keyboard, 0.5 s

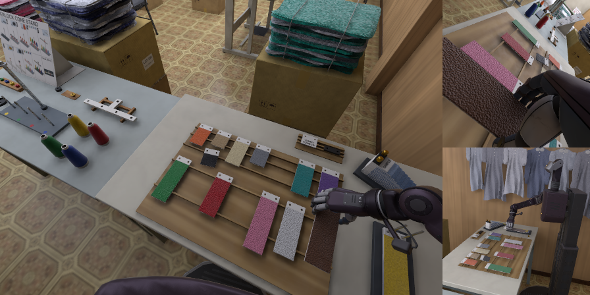R 283 541 165, 0 100 0, -90 0 44, 54, tips 14 6 104, 18 72 105, 4 72 105, -10 72 102, -23 68 92. Base. Head 15 54. Camera 1437, 0 81 58, 100 0 0

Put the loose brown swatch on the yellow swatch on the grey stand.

> d113 r3 s45 x15
